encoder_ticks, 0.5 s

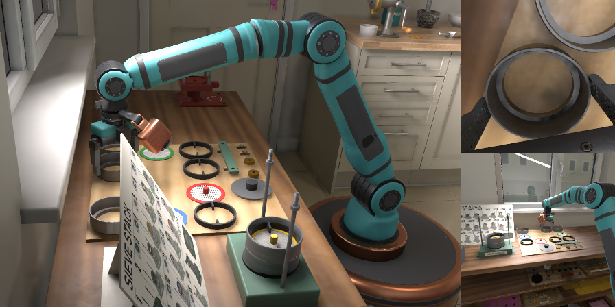R joints 3 27 79 0 74 -122, 912 -50 40, 0 0 -100, -88 -47 0, 110. Camera 1098 1099 647, -37 -82 -44, -93 37 7
2087,2352,2943,2050,2893,664,110

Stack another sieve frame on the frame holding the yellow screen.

2087,2353,2945,2050,2890,664,97
